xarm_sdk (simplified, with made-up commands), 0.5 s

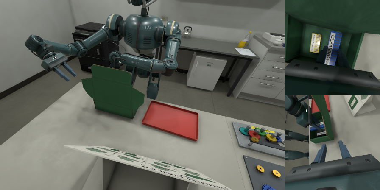R 578 -224 1008, 0 71 -71, 100 0 0, 40. L 492 -27 894, 29 2 -96, 0 -100 -2, 34. Base. Camera 1040 290 1387, -75 -19 -63, -29 95 6
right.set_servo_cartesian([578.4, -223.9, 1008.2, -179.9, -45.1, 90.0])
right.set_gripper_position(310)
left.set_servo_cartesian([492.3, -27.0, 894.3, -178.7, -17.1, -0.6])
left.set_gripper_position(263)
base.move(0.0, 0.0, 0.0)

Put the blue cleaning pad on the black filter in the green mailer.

right.set_servo_cartesian([578.2, -223.7, 1008.4, -179.9, -45.1, 89.9])
left.set_servo_cartesian([495.8, -30.4, 836.5, -178.9, -17.2, -0.7])
left.set_gripper_position(0)
base.move(0.1, -0.1, 0.0)
